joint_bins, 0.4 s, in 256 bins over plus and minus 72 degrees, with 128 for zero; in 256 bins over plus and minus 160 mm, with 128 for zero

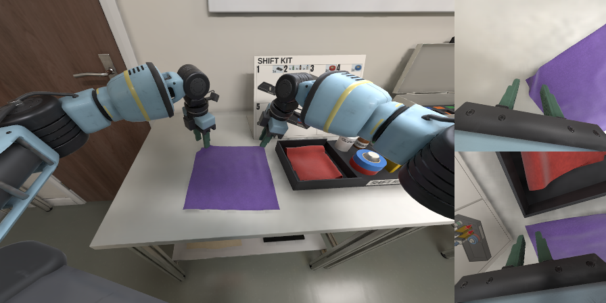R joints 129 4 -96 48 103 -76 122, 676 -2 38, 10 23 -97, -97 -19 -14, 22. L joints 125 33 -86 81 87 -93 13, 619 210 42, 6 2 -100, -56 -83 -5, 42. Torso joints 301. Base. Head 14 43. Camera 227 20 386, 71 18 -68, 24 -97 0

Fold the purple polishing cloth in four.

136 139 126 162 125 118 152 83 129 133 131 143 132 123 112 83 129 128 128 128 128 128
